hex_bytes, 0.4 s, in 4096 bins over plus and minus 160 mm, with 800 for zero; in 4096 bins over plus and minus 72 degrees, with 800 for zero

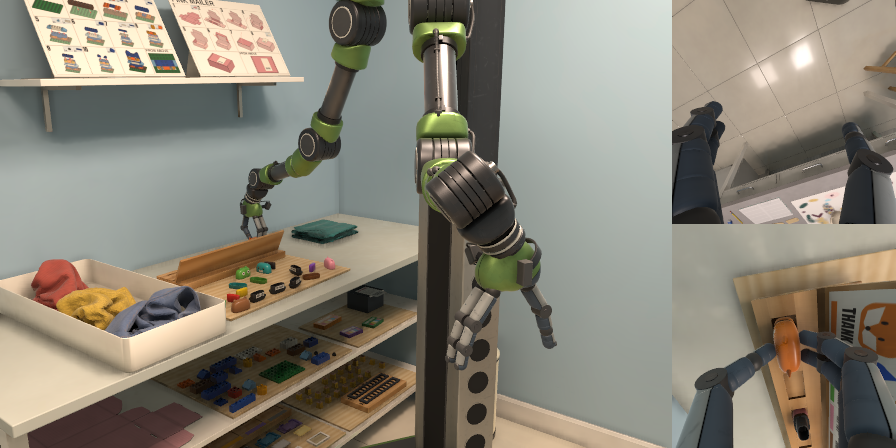R -302 562 2137, 5 100 -4, 75 -6 -66, 23, tips 0 -17 142, 12 24 146, -12 24 146. L 226 360 778, 0 100 0, 94 0 34, 126, tips 0 75 145, 12 -74 147, -12 -74 147. Base. Camera 632, 0 23 97, 100 1 0

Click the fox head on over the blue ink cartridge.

7E886763B80F810721C0B8007B680E8008218028008218027F78048068008008000008008008008008008008008008008037FA800
